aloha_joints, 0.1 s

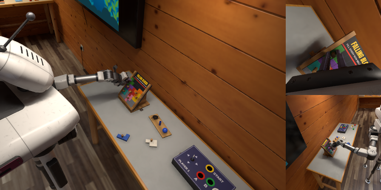R joints -78 90 89 111 124 46 74, 851 174 147, 81 -4 -58, 49 -49 72, 20. Torso joints 571. Base. Camera 38 -605 1006, 59 46 -66, 66 -74 8
[-1.369, 1.570, 1.555, 1.933, 2.161, 0.794, 1.291, 0.18, 0.571, 0.000, 0.000, 0.000]

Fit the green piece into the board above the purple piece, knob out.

[-1.418, 1.606, 1.532, 1.991, 2.118, 0.816, 1.301, 0.18, 0.571, 0.000, 0.000, 0.000]
